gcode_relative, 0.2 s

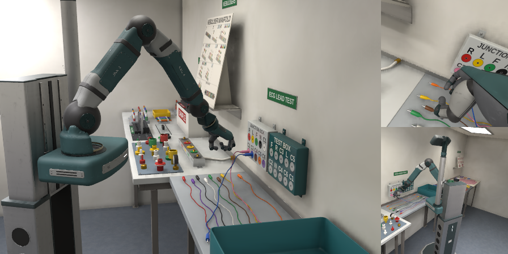R 437 422 132, -18 31 -93, 95 30 -8, 11, tips 17 29 106, 18 66 108, 6 43 74. Base. Camera 652 -1091 575, -21 95 -22, 98 22 0

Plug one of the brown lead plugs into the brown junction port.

G91 G1 X-2.9 Y3.6 Z-42.5 A-1.9 B-3.2 C4.7 S11.3
